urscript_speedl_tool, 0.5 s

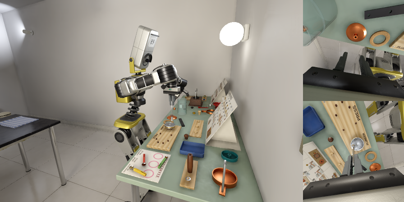R 132 298 1025, 0 100 -1, -82 0 57, 6. L 170 373 1293, -42 89 17, -38 0 -93, 37. Base. Camera 1314, -1 26 97, 100 5 0

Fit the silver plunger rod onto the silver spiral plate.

speedl(in_tool([-0.006, 0.004, 0.035, 0.00, -0.01, -0.06]), a=5) # right
rq_move(252) # right
speedl(in_tool([0.000, 0.000, 0.000, 0.00, 0.00, 0.00]), a=5) # left
rq_move(169) # left
set_base([0.000, 0.000, 0.000])
